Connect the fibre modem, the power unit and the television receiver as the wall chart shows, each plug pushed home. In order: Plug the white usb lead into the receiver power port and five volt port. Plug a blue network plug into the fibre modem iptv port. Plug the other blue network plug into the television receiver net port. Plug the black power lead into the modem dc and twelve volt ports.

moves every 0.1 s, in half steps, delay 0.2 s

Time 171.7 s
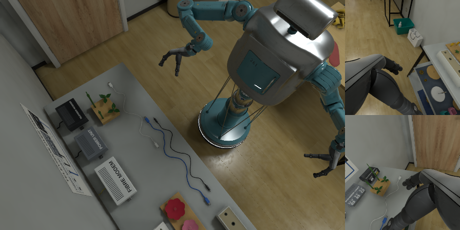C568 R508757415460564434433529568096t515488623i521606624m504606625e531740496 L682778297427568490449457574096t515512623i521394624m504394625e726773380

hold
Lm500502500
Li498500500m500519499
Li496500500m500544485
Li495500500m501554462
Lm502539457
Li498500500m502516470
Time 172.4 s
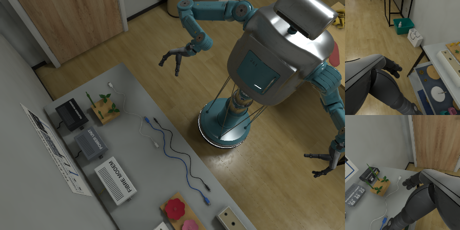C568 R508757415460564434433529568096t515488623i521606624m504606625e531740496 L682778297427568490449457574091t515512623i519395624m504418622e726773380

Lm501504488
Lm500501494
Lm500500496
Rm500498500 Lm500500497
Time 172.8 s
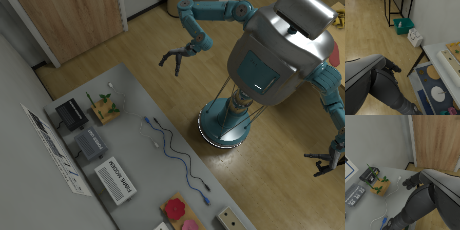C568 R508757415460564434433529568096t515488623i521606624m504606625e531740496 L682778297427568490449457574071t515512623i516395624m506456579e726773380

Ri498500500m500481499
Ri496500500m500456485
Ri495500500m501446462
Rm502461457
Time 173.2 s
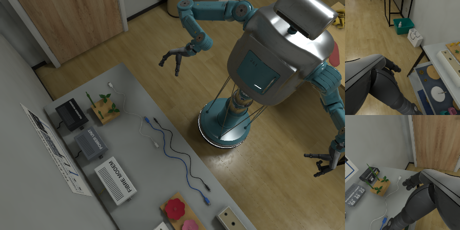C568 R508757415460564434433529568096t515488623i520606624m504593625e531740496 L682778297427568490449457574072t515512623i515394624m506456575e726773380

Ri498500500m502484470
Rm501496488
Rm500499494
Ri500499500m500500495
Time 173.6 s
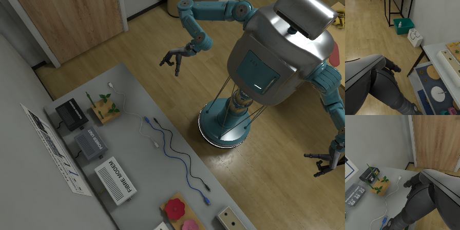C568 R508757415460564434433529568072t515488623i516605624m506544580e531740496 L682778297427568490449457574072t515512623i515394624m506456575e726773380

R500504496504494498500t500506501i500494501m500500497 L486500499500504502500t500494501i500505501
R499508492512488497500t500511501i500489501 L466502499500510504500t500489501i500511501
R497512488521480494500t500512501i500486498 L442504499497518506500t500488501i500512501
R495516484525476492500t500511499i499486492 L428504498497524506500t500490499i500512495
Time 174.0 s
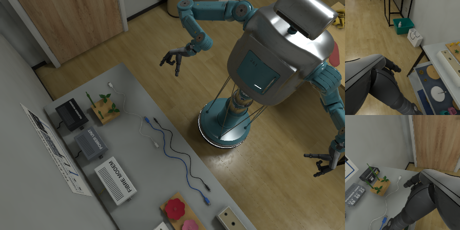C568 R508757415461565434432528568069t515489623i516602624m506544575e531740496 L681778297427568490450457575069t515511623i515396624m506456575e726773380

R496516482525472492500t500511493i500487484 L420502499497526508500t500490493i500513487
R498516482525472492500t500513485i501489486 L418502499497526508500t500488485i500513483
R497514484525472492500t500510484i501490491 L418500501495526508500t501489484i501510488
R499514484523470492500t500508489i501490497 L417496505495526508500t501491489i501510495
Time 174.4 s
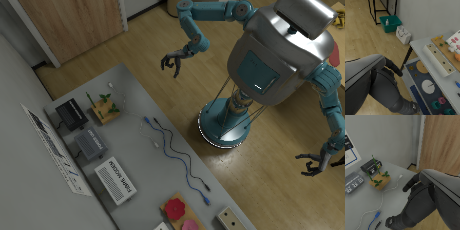C568 R508761412475576441423521560042t515506623i515582616m506544575e529739494 L667779297424564501464456582044t515495623i516415619m506456575e723774374

R499512484523470492500t501511495i501495499 L417492507493526505500t501488495i501508499
R499512484523470492500t501505500i500499500 L417488509492528505500
R499510484521468492500t501505499i501493498m500500498 L419488511492528505500t500497499i500502499m500500499
R501510484519468492500t500499499i500498500m500499500 L419486511492528505500t500492497i501509496m500500497
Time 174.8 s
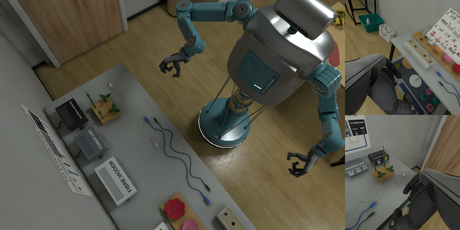C568 R508764409491587451413517546023t516519607i517570607m506544575e528738490 L649778299422561514482457589023t517481607i517429608m506456575e719776366

R501506486519468492500t500501499 L420484515492528505500t500501500i500501500m500501500
R501506486517466491500t500503499i500498500m500500501 L422480519490530503500t500501500i500501501m500500501
R503504484517466491500t501511497i502489496m500500497 L424478521488530503500t500502501i499496502
R503504486517466491500t500501500i500499500m500501500 L424478519488528503500
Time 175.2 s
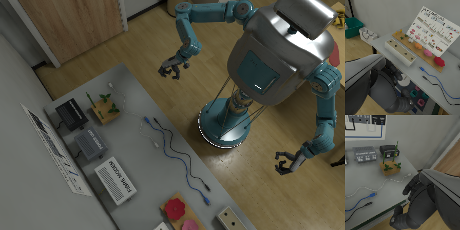C568 R509767406506593465405517527018t517522606i517568607m506543574e527737487 L632775302424560526502463593012t517473605i518435606m506457573e714776356

R501502486515466491500t500498501i499505501e493486485 L428478522488528503500
R501502486513466493500 L431478526486528503500
R503500486513464493500i499503501 L435476528486528501500
R503500486511464493500i500501501 L437476529486526501500
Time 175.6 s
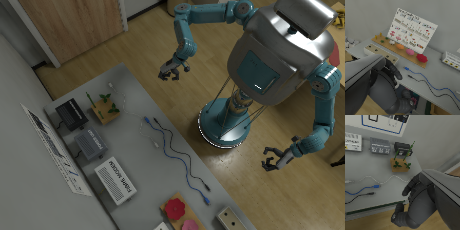C568 R510767403521596481402522503014t517526606i517567607m506544574e525735483 L615770307431562537525472593016t517475606i517432607m506456574e706774344

R501498486511464493500 L441476527484526501500
R501496486509464493500 L443478529484526501500
R503496486508462495500 L447478531482526498500
R501494488507462495500 L449480532482526498500
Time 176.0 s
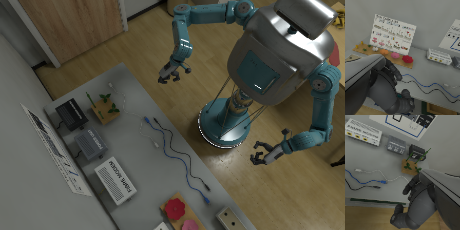C568 R511768401528596494405526482016t517525606i517569608m506544574e525734480 L604766313437566542540481590016t517475606i517431607m506456574e700773338

R501492486507462495500 L453480530482526498500
R501492486505462494500 L453480530482524498500
R501492486505462494500 L457482530480524496500
R499490486502462496500 L461484531480524496500
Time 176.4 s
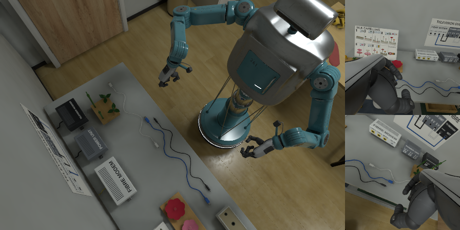C568 R511766399532595507415532459016t517525606i517569608m506544574e524733476 L594762319447572544556492582016t517475606i517431607m506456574e691770331

R499490486500462496500 L465486531478524496500
R499488486500462496500 L467486529478522496500
R499486486500462498500 L467488527478522494500
R497486486498462498500 L470490525478522494500
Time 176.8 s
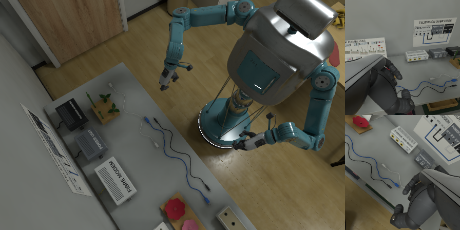C568 R511764397531593518430536438016t517525606i517569608m506544574e524732473 L586759325456580541570501572016t517475606i517431607m506456574e681767326

R497486484496462498500 L474492524478520494500
R497484484496462500500 L476492524478520494500
R497484484494462499500 L478494522476520494500
R497484484494462499500 L480496520476518494500
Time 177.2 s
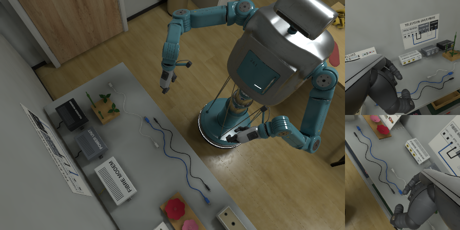C568 R511761394527593525451536421016t517525606i517569608m506544574e523730468 L580757330466588534580508560016t517475606i517431607m506456574e673764323

R495482484492462501500 L480498516477518492500
R496482482492462501500 L483498515477518492500
R496482482492464501500 L487500511475516492500
R494480481490464503500 L489502509475516492500
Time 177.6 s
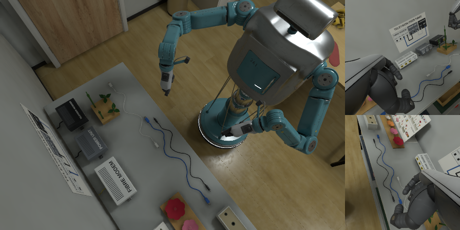C568 R510758391519594528474532409016t517525606i517569608m506544574e523729464 L576757334474594523588513546016t517475606i517431607m506456574e666760321

R494478481488464505500 L490502505475516490500
R494478481488464505500 L490502503475516490500
R494478479488464505500 L492502501475514490500
R492478479485464507500 L494504497475512490500
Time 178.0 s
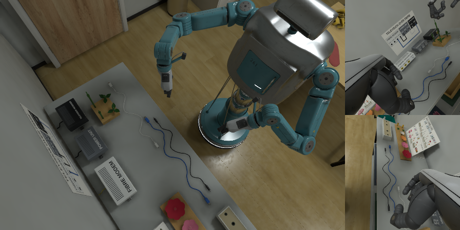C568 R508754387510596525499525403016t517525606i517569608m506544574e523727460 L574757335483598507593514533016t517475606i517431607m506456574e660756319

R492476477485466507500e501484484 L495504493473512490500
R492476479485466507500 L497504492473512490500
R492474477483466509500 L499504486473512488500
R494474477481466510500 L500504482475512488500
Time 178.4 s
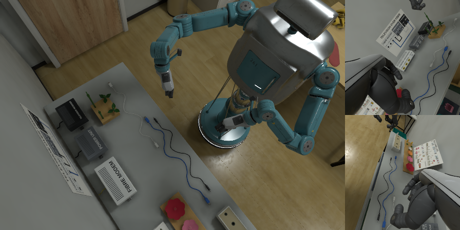C568 R506749382501599517523516404016t517525606i517569608m506544574e524725456 L573758334490599490597512521016t517475606i517431607m506456574e656752318

R492472477481468510500 L502504478473510488500
R492472475481470510500 L504504478473508488500
R492474477481472510500 L504502478475508488500
R492478481483476509500 L504502480481506490500
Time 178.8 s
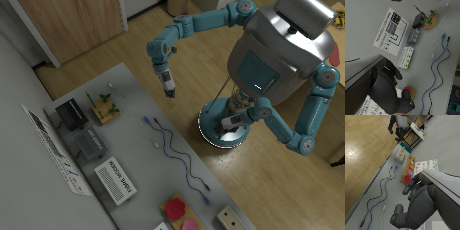C568 R504743376491600501548505412016t517525606i517569608m506544574e524721451 L573759329498595469599505510016t517475606i517431607m506456574e654747316

R495484488489482507500 L501502488487504493500
L501500494
hold
hold
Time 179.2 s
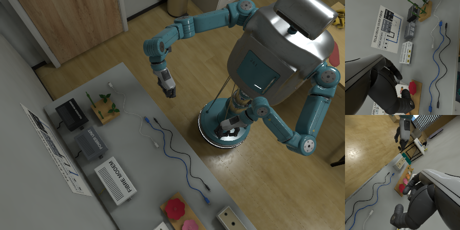C568 R503739372486599490560500420016t517525606i517569608m506544574e525720449 L574759325503591458600500506016t517475606i517431607m506456574e654746316

hold
B502498500
B506493500
B512487500
B519480500
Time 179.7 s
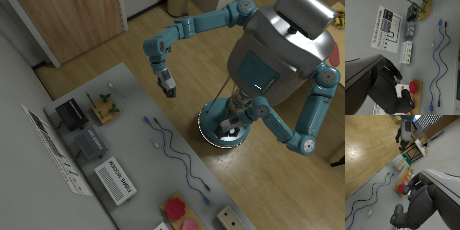C568 R502739372486598490560500420016t517525606i517569608m506544574e523720449 L573759325503591458600500506016t517475606i517431607m506456574e652745316

B525473500
B530467501
B534462501
B538458500
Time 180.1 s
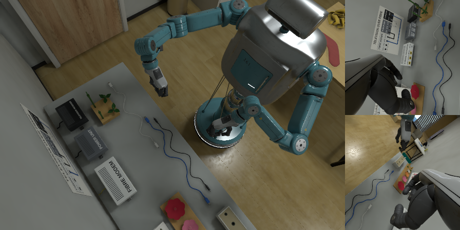C568 R491739373486598490560500420016t517525606i517569608m506544574e513720450 L563759326503591458600500506016t517475606i517431607m506456574e642745317

B542455500
B544452500
B546450501
B547450501
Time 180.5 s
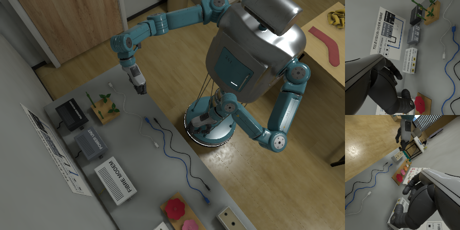C568 R467739376486598490560500420016t517525606i517569608m506544574e489720452 L538759329503591458600500506016t517475606i517431607m506456574e618745319

B546450500
B545450500
B544452501
R500500500 B542455501
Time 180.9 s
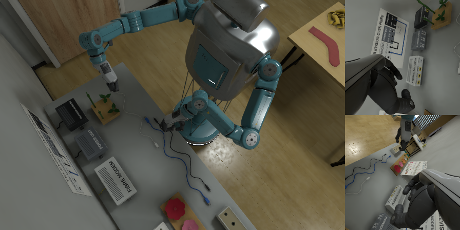C568 R437739378486598490561500420016t517525606i517569608m506544574e459720455 L508759332503591458600500506016t517475606i517431607m506456574e588745322

B538459500
B534463500
B529468500
B524474500
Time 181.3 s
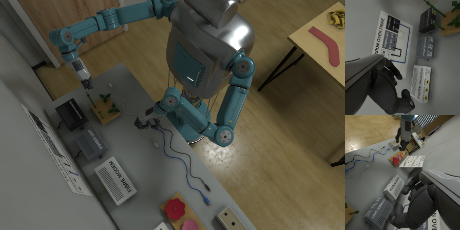C568 R410739380486598490561500421016t517525606i517569608m506544574e432720457 L481759334503591458600500507016t517475606i517431607m506456574e561745325

B518480500
B512486501
B506493500
hold
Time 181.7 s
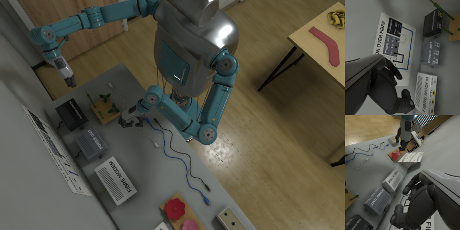C568 R394739382486598490561500421016t517525606i517569608m506544574e416720459 L465759336503591458600499507016t517475606i517431607m506456574e545745326

hold
hold
hold
hold
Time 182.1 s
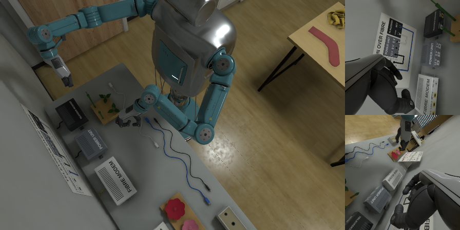C568 R392739382486598490561500421016t517525606i517569608m506544574e414720459 L463759336503591458600500507016t517475606i517431607m506456574e543745327

hold
hold
hold
R500508500e500512496 L500508500e498510502
R500518500e501528494 L500518500e496526502
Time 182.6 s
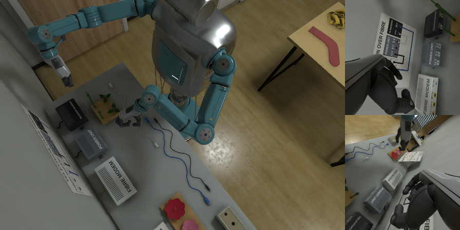C568 R392739382486598490561500421016t517525606i517569608m506544574e414720459 L463759336503591458600500507016t517475606i517431607m506456574e543745327

R500532498e499542492 L500530500e494540501
R498540498e497552492 L498540500e494550501
R498550500e497560494 L498550500e496556502
R498554500e496564496 L500554500e498558502
